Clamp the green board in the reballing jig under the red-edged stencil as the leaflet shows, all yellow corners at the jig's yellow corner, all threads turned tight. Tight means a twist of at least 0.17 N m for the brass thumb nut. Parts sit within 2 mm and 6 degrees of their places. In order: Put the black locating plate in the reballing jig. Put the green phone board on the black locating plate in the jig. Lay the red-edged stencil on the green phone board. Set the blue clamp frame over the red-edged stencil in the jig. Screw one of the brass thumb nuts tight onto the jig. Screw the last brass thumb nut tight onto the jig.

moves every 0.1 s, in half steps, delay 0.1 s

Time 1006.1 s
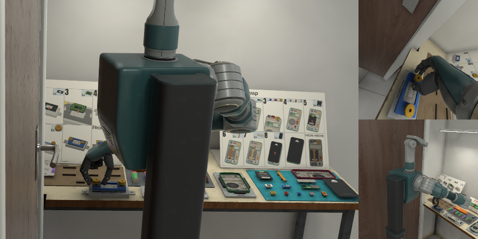C517 R450680664497600500402497479028t516526624i524570625m506567623r490543556l478542551e551614649

R498498498498412500500
R498498498498402500500
R498498498500394500500
R498498498500390500500e380484511
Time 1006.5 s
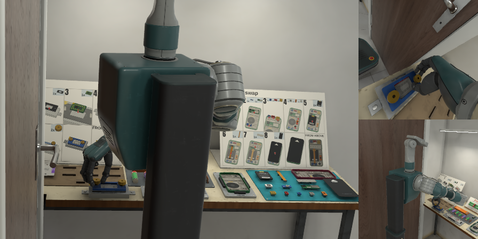C517 R450680663498600497440497420027t516526624i524570625m506565624r490543556l478542551e534615651

R498498498500388500500
R498498498500388500500m500502501r500500503l500498504e370468497
R498498498500388498500i500499500m501503501r500499503l500499503
R498496500502390498500
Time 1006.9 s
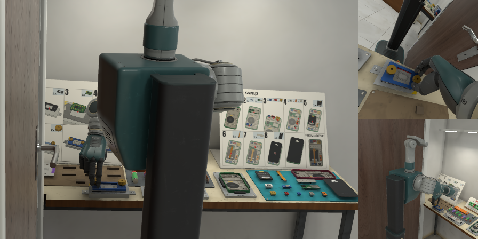C517 R450680663499600496518496402028t516525624i524570625m506566624r490542558l478540554e509610651

R498498498502390498500r500500502l501500502e413478476
R500500498502388498500r500500502
R500498498502390498500l500500502
R502500498502426498500m500501500r500500502l500500502
